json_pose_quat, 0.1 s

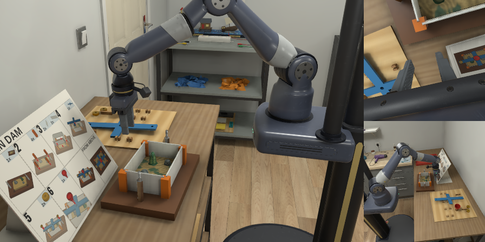R 571 238 970, -4 -6 -100, 0 100 -6, 42. Base. Camera 161 1254 1492, 20 -89 -42, -97 -22 1
{"arm": {"position": [0.571, 0.238, 0.970], "rotation": [0.018, 0.001, -0.999, 0.031], "gripper": 0.042}, "base": [0.000, 0.000, 0.000]}

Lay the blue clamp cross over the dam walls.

{"arm": {"position": [0.607, 0.187, 0.970], "rotation": [0.019, 0.006, -0.999, 0.044], "gripper": 0.047}}
